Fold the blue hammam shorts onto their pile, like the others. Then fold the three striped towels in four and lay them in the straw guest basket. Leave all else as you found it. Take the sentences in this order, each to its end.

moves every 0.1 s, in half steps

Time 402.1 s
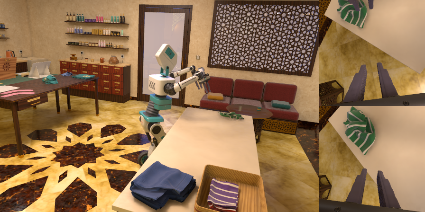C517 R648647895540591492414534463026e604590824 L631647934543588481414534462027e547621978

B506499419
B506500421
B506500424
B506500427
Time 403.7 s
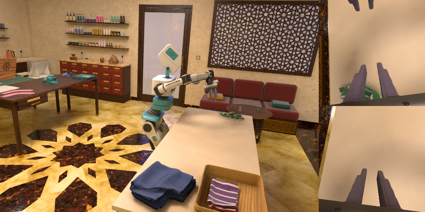C517 R642647796526591469410534526026e566590771 L654647837521588458409534525027e614621928

hold
hold
hold
hold
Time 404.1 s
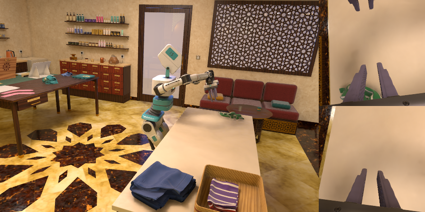C517 R642647796525591468410534526026e566590771 L654647837521588458409534525027e614621928

hold
R501502502502500499514 L502500503500498500518
R503504505504502499500 L503502508501494502500
R506510508508502497500 L506502513500490503500
R508514511510504498500 L511504519501486504500
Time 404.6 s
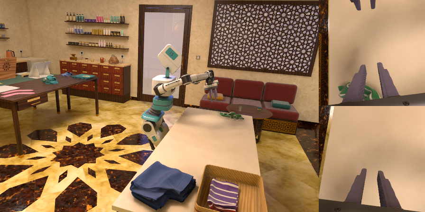C517 R643648797526592471410534528038e566591771 L655647839522588459408533522039e614621929

R512518514515504497500 L514508527502478506500
R515522518520506493500 L517510535502472506500
R518526522521508492500 L518512539502470506500
R519528523523508494500 L519516541503468508500
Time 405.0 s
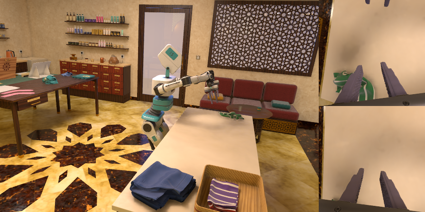C517 R645652800529594480413534535040e566595768 L658649845525590464405529506045e613621932

R519528523524506493500 L520518542501466509500
R519528523526506492500 L519520541501466509500
R519528523524508493500 L518520539503468508500
R520528525524508493500 L519522541503468508500
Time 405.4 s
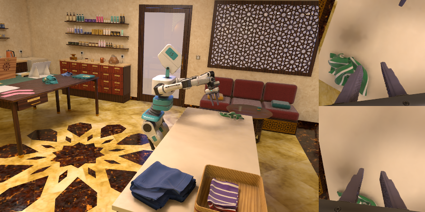C517 R650659806534594498417531547040e566600764 L662653855528592473405523480045e613622934

R520528525524506493500 L519524541503466508500
R520526525524506493500 L518524539503466508500
R519526523524508493500 L517524537501466509500
R519526523524508493500 L517526537500466507500
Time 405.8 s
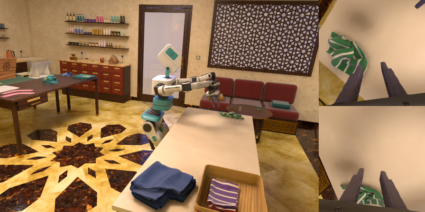C517 R654665811539591512422526557040e566607760 L666658863528594481412517456045e613623936

R521526522524508493500 L517528537499468506500e498504511
R521526522524508493500 L517528535496468505500e495506518
R519524523524506493500 L517530535493466505500
R520524525524506493500 L517534535493466505500
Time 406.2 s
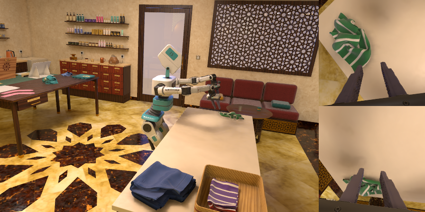C517 R659671816545585526426519565040e566614757 L670665871528595486425512435045e612625939

R519526523524508493500 L516538533492468503500
R521524522524508493500 L517540532492468503500
R521524522523508491500 L516542533494466502500
R521524522523508491500 L515542531494466502500
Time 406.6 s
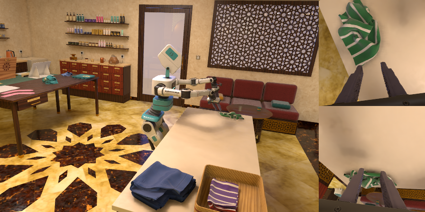C517 R663676821552577538432511572040e565622755 L674674878529595488444507418045e610630943

R518522522524506493500 L514542530492470503500
R517520517523506494500 L513540525492472503500
R515516514517506496500 L511534519494476502500
R511512512512504496500e501512502 L509526516497482502500
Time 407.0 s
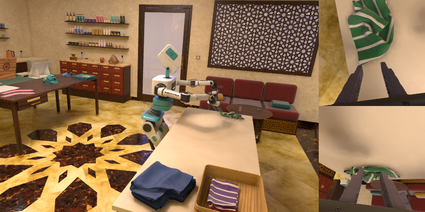C517 R667680825557568546435503576040e565629754 L677681883529595489461502408045e609635946

R507508510509502496500 L505518511498488501500
R503506505 L503510508500494500500
R501502502502500499500 L501504504500498500500
hold
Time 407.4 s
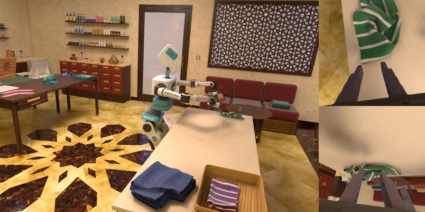C517 R668682827559564549436500577040e565631754 L678685885529595490468500405045e609636947

hold
hold
L506504498499500498470
L514510500499500496500
L526520502499500491500
